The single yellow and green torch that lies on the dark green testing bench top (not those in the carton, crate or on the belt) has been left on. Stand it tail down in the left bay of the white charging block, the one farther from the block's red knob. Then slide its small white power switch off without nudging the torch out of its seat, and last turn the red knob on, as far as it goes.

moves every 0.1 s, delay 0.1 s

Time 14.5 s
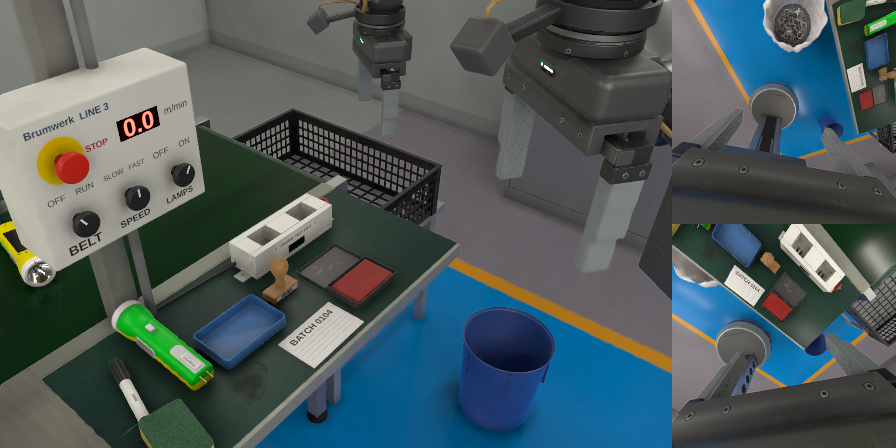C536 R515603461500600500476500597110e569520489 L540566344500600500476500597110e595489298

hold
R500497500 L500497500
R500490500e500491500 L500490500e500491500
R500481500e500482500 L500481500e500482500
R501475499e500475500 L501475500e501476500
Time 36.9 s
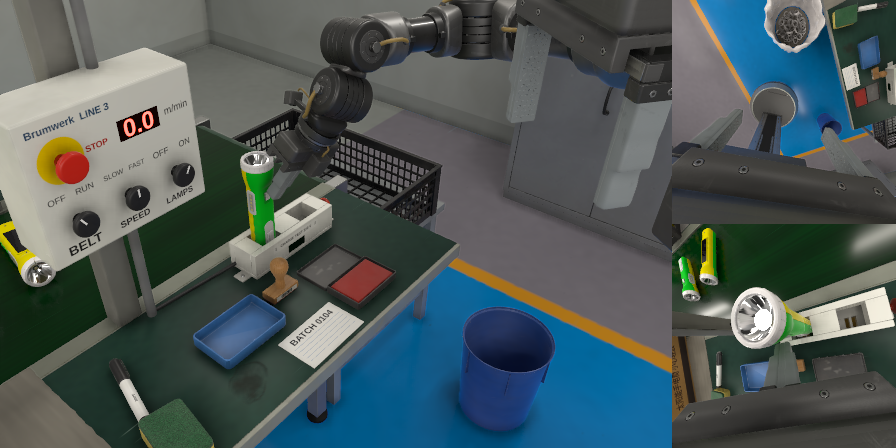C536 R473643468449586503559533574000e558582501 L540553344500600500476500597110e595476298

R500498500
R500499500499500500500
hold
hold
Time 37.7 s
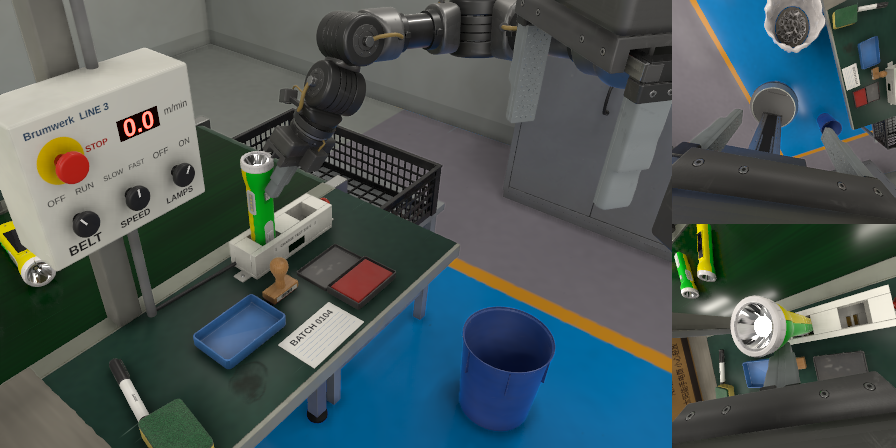C536 R472643469451587499560534572000e558581501 L540553344500600500476500597110e595476298

R498505501
R500507501
R500509501
R500511501
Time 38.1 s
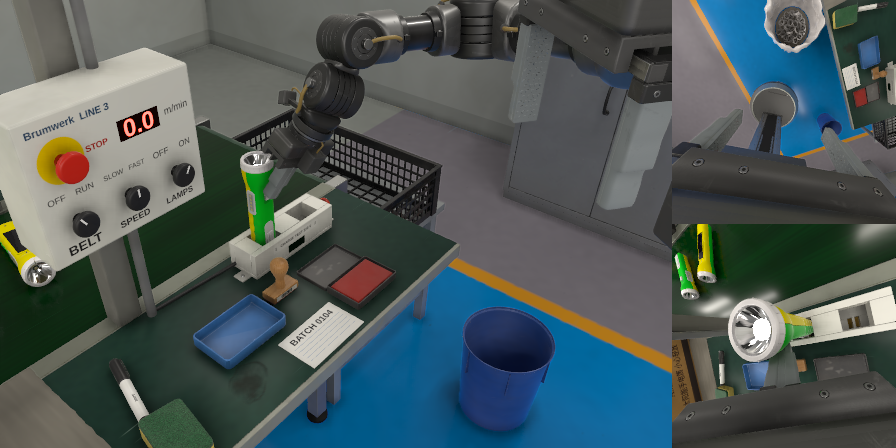C536 R471644469450587499560535572000e558582501 L540553343500600500476500597110e595476298

R499513501
R499513501
hold
hold
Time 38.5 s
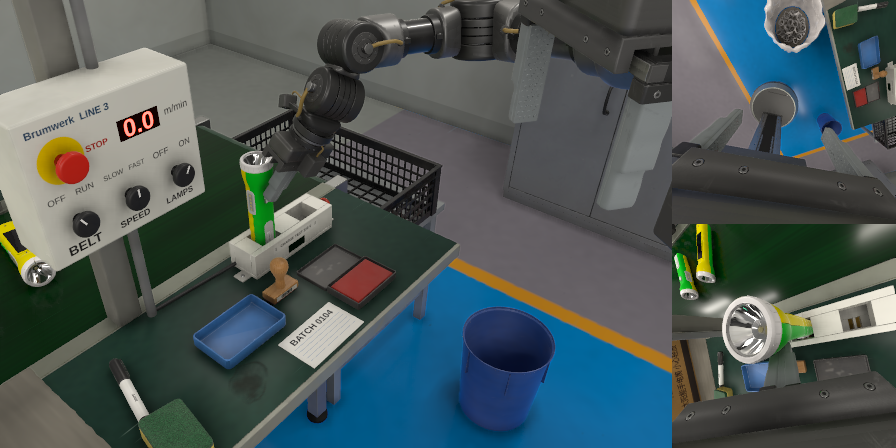C536 R471646469450586500559535572000e558582501 L540553343500600500476500597110e595476298

hold
hold
R504502497
R510496494500500499539
R516495495498505501500
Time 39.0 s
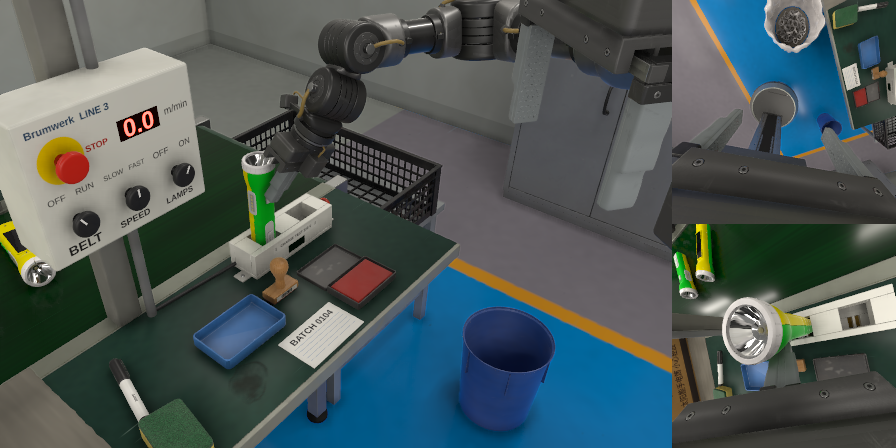C536 R472646468450587500559535573000e558582501 L540553343500600500476500597110e595476298

R519496499497510503500
R517499503496511504500
R511501505497509503500
R506503507497508503500
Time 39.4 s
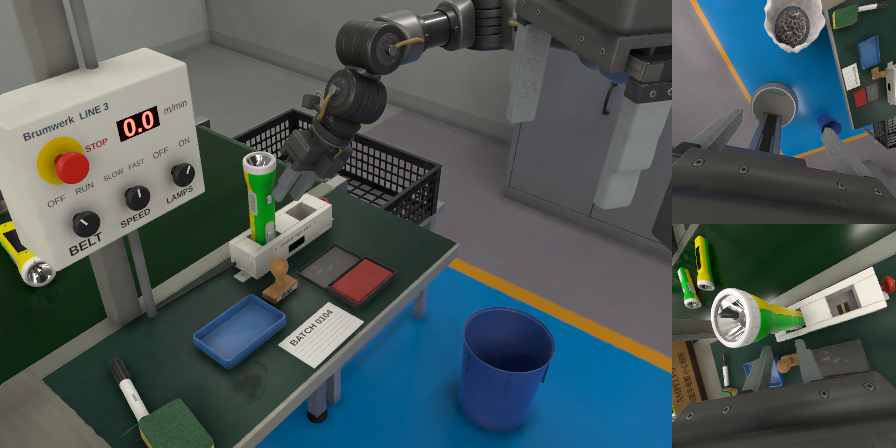C536 R479645469447585503566540564038e563578504 L540553343500600500476500597110e595476298

R503504506497507503500e508502502
R503504506498507503500e511515502
R505504506498508503500e514532499
R507503509497509503500e518539497
